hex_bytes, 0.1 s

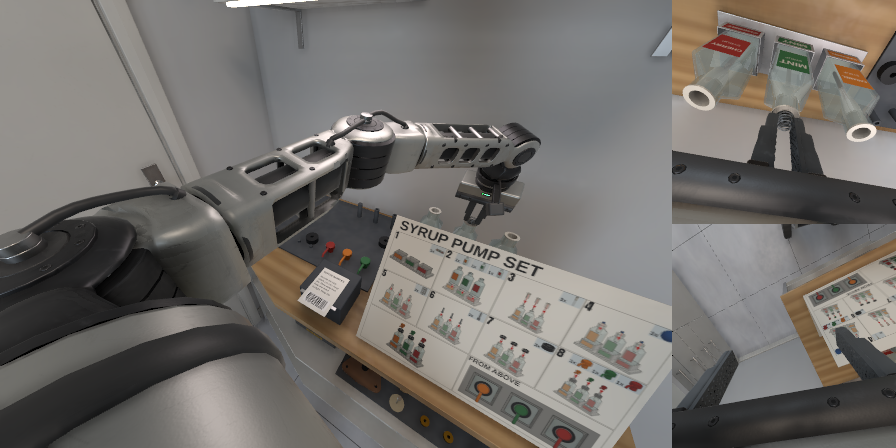R 434 112 -48, 0 100 0, -71 0 70, 110. L 345 345 444, 17 95 25, -82 0 57, 15. Base. Head 44 40. Camera 544, 0 64 77, 100 0 0

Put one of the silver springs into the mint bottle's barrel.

800800800800800800000802800807800800800C29800800800800800
